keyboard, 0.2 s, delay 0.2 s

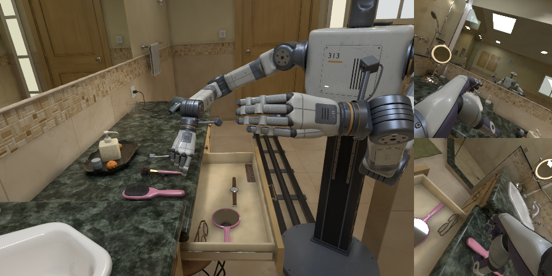R -102 470 814, -21 98 2, -7 0 -100, 39, tips 15 10 115, 15 85 117, 6 44 74, -10 40 66, -21 40 59. L 97 163 497, -73 26 63, 67 42 61, 96, tips 15 12 123, 21 -106 124, 4 -106 125, -13 -107 122, -28 -104 102. Base. Camera 713, -2 39 92, 100 5 0

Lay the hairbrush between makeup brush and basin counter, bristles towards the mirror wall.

R> d39 r11 w3 x1
